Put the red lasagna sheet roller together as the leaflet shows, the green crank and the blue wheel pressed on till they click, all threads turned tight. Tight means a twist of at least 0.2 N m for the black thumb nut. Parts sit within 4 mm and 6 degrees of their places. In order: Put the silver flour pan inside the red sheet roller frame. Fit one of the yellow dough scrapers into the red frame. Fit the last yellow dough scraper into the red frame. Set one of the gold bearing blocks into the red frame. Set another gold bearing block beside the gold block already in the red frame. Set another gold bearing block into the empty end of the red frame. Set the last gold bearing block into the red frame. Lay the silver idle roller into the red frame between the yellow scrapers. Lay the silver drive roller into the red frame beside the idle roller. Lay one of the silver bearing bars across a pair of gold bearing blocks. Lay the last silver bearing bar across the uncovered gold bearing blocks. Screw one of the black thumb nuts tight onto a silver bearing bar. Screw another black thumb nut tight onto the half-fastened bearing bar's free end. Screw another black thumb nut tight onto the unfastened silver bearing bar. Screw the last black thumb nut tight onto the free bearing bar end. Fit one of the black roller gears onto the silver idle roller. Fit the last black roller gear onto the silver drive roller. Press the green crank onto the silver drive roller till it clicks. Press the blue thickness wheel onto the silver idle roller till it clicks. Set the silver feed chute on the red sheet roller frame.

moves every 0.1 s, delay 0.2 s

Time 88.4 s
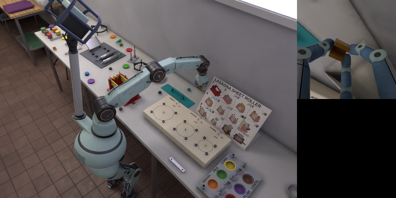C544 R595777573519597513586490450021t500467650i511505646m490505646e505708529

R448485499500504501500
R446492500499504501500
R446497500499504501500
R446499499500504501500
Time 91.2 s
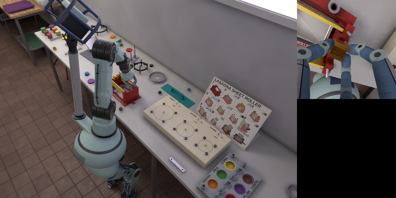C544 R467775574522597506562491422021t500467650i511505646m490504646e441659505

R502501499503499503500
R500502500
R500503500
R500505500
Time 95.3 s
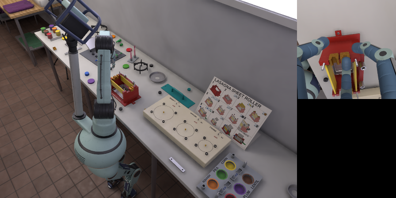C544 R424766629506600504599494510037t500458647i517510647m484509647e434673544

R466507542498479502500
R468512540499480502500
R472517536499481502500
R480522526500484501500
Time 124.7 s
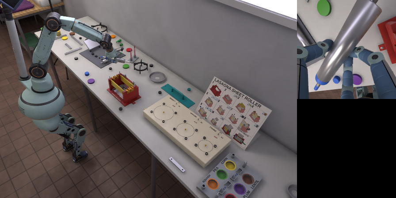C544 R432765637515592536467539414018t500467647i505507646m494507646e344670610

R519499450504517497500
R518500449504517497500
R518502449504516497500
R517505451504516497500
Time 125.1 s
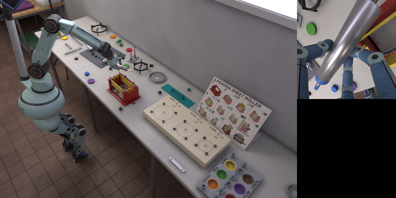C544 R440765615528589537448546428018t500467647i505507646m494507646e346670603

R516509457503515497500
R510516472501511498500
R504520487501506499500
R500513497
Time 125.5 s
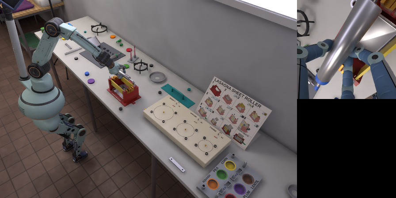C544 R448768595539585534435552444018t500467647i505507646m494507646e350672596

R499504500
hold
hold
hold
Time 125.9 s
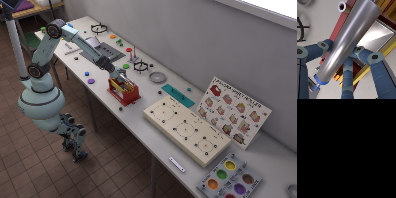C544 R448774593541585534434553447018t500467647i505507646m494507646e353674594

hold
R500505502502499502500
R500511503504499503500
R500511502503500502500
R500506500
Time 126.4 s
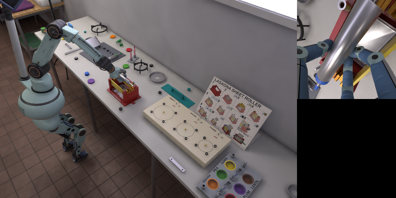C544 R448775594539585536433553447018t500467647i505507646m494507646e354675594

R499504500501500500500
R500504500
R501502498
R501500497
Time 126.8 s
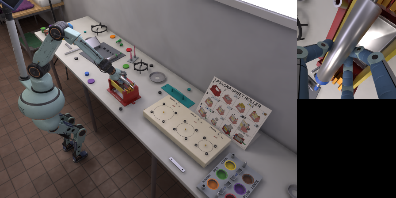C544 R448779594538585538433553448018t500467647i505507646m494507646e356677593

R501499498499500499500
R500500499498500499500
R500502500498500498500
R499504500498500498500
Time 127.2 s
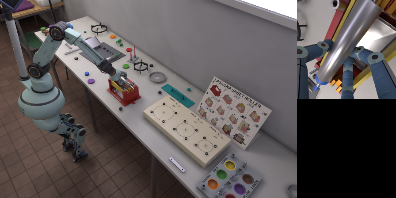C544 R449780593538585537433553448018t500467647i505507646m494507646e357677592

R498504501
R499504501499500499500
R499503501
R499502501
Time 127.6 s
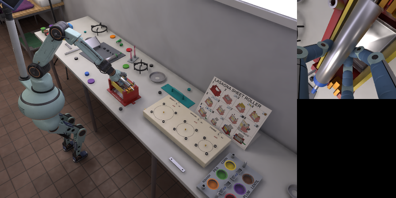C544 R449781594540585535434553447018t500467647i505507646m494507646e357677593

hold
Rm519486485
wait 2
R499494501
R500486501
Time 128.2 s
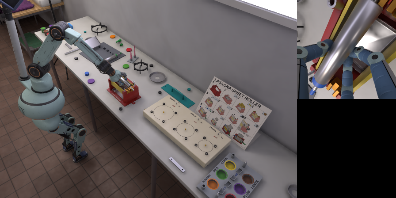C544 R449782594541585535434553447017t500467647i505507646m494506646e357677593

R500480500
R499481499
R500487499
hold
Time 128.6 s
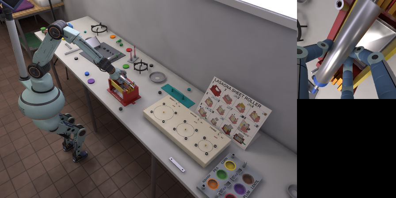C544 R449776594540585534434553447018t500467647i505507646m494507646e355675594

hold
hold
R499505501501500499500
R498511501
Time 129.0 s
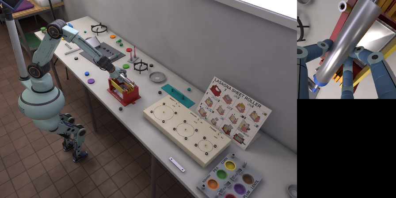C544 R449774594540585534434553446018t500467647i505507646m494507646e354675594

R499511501
R500506500500501499500
R499504500
R499503500
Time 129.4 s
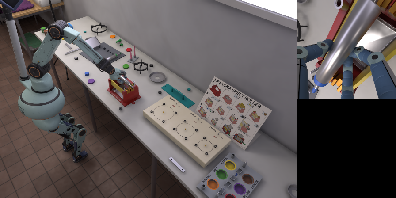C544 R449779594541584535435554447018t500467647i505507646m494507646e355676594

R501502499
R502500497
R501500497499500499500
R500501499
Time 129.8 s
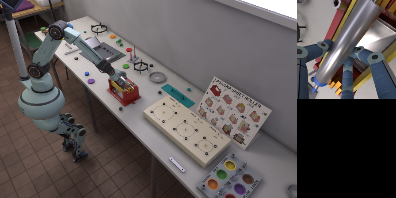C544 R449780594542584535435554447018t500467647i505507646m494507646e356676594

R499502501498500498500
R499504500498500498500
R499504500
R499504501499500499500
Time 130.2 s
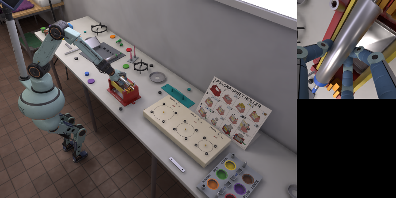C544 R449781594543584533436554446018t500467647i505507646m494507646e356676594

R499503501
hold
hold
R499501501t500511497i490492493m510492493
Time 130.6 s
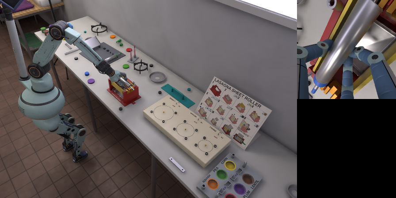C544 R449783594545584532436555446018t500467647i505507646m495507646e356677594

Rt500501500i499500500m501500500
Rt500498500i502501500m498501500
Rt500496500i503501500m497501500
R500501501t500490500i514506499m485506499
Rt500479499i531513498m469513498
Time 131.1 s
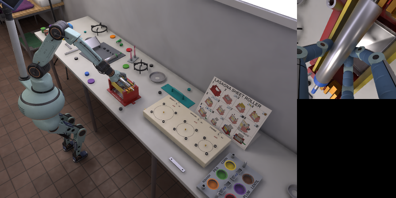C544 R449783593545584532436555446022t500466647i507509647m493509647e356677594

Rt500481499i534514497m467514497
Rt500495499i519507499m482507499
Rt500506500i504500500m492504500
Rt500511500i497498501m497503501
